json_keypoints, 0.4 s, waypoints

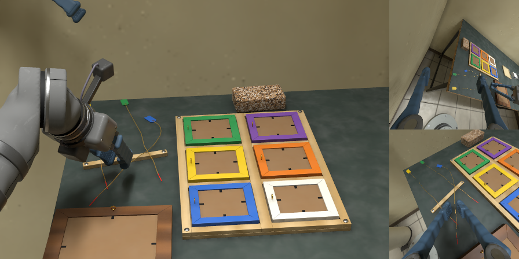R 565 -43 846, 44 50 -74, 75 -66 0, 13. L 568 344 970, 66 -42 -62, -17 -89 42, 124. Camera 426 -956 1413, 25 83 -49, 95 -30 -3
{"right": {"points": [512.0, -103.0, 935.2, 552.5, -31.8, 846.0, 577.5, -53.7, 846.0]}, "left": {"points": [487.8, 394.1, 1044.8, 555.1, 279.7, 1000.5, 579.9, 408.1, 940.3]}}

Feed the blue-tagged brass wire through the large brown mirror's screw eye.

{"right": {"points": [510.9, -103.9, 907.5, 552.4, -33.2, 818.4, 577.0, -55.3, 818.4]}, "left": {"points": [487.9, 394.2, 1044.8, 555.2, 279.7, 1000.5, 579.9, 408.2, 940.2]}}
